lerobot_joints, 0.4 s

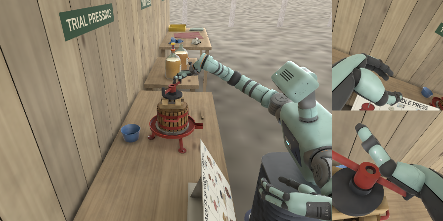R joints 102 74 -44 93 97 -116 111, 665 -311 338, 27 11 -96, 81 -57 16, 30, tips 101 29 35, 18 71 105, 2 72 104. L joints 22 75 69 100 144 -109 101, 416 453 431, 33 -89 -31, -94 -34 0, 34, tips 13 -15 105, 20 -62 105, 6 -63 105. Torso joints 97. Base. Camera 614 827 816, 10 -87 -48, -99 -10 -2
{"right_j1.pos": 102.0, "right_j2.pos": 74.2, "right_j3.pos": -43.6, "right_j4.pos": 92.5, "right_j5.pos": 96.8, "right_j6.pos": -115.7, "right_j7.pos": 110.8, "right_grip.pos": 37, "right_thumb_x.pos": 100.5, "right_thumb_y.pos": 28.9, "right_thumb_z.pos": 35.0, "right_index_x.pos": 17.6, "right_index_y.pos": 70.9, "right_index_z.pos": 105.2, "right_middle_x.pos": 2.4, "right_middle_y.pos": 71.7, "right_middle_z.pos": 104.2, "left_j1.pos": 22.4, "left_j2.pos": 75.0, "left_j3.pos": 69.3, "left_j4.pos": 99.5, "left_j5.pos": 143.5, "left_j6.pos": -108.6, "left_j7.pos": 100.7, "left_grip.pos": 43, "left_thumb_x.pos": 12.9, "left_thumb_y.pos": -15.4, "left_thumb_z.pos": 104.6, "left_index_x.pos": 20.2, "left_index_y.pos": -62.3, "left_index_z.pos": 105.5, "left_middle_x.pos": 5.8, "left_middle_y.pos": -62.6, "left_middle_z.pos": 105.3, "t1.pos": 97.4, "forward.pos": 0.0, "left.pos": 0.0, "turn_left.pos": 0.0}

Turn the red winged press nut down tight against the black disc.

{"right_j1.pos": 102.6, "right_j2.pos": 75.3, "right_j3.pos": -44.1, "right_j4.pos": 95.3, "right_j5.pos": 99.3, "right_j6.pos": -117.5, "right_j7.pos": 113.8, "right_grip.pos": 35, "right_thumb_x.pos": 100.5, "right_thumb_y.pos": 28.7, "right_thumb_z.pos": 35.3, "right_index_x.pos": 17.6, "right_index_y.pos": 70.7, "right_index_z.pos": 105.2, "right_middle_x.pos": 3.9, "right_middle_y.pos": 70.4, "right_middle_z.pos": 105.1, "left_j1.pos": 22.4, "left_j2.pos": 75.0, "left_j3.pos": 69.4, "left_j4.pos": 99.5, "left_j5.pos": 143.5, "left_j6.pos": -108.7, "left_j7.pos": 100.7, "left_grip.pos": 43, "left_thumb_x.pos": 13.0, "left_thumb_y.pos": -15.5, "left_thumb_z.pos": 104.6, "left_index_x.pos": 20.4, "left_index_y.pos": -62.6, "left_index_z.pos": 105.6, "left_middle_x.pos": 5.8, "left_middle_y.pos": -62.5, "left_middle_z.pos": 105.4, "t1.pos": 97.4, "forward.pos": 0.0, "left.pos": 0.0, "turn_left.pos": 0.0}
